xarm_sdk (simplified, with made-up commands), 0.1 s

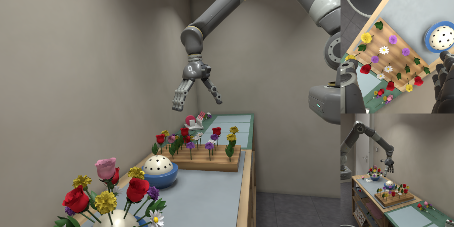R 560 -135 295, -1 0 -100, 75 66 -1, 152, tips 0 -100 172, 30 99 173, 0 99 173, -30 99 173. Base. Camera 321 837 426, 35 -92 -16, -94 -34 -9
arm.set_servo_cartesian([560.2, -135.0, 295.1, -179.6, -0.3, 131.0])
arm.set_gripper_position(850)
arm.move_thumb(0.0, -99.5, 171.5)
arm.move_index(30.3, 99.0, 173.0)
arm.move_middle(0.0, 99.0, 173.0)
arm.move_ring(-30.3, 99.0, 173.0)
base.move(0.0, 0.0, 0.0)

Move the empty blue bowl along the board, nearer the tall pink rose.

arm.set_servo_cartesian([597.3, -91.2, 263.0, -180.2, 0.1, 119.0])
arm.move_thumb(0.0, -103.8, 169.2)
arm.move_index(30.3, 101.8, 171.6)
arm.move_middle(0.0, 101.8, 171.6)
arm.move_ring(-30.3, 101.8, 171.6)
base.move(-0.1, 0.0, 0.0)
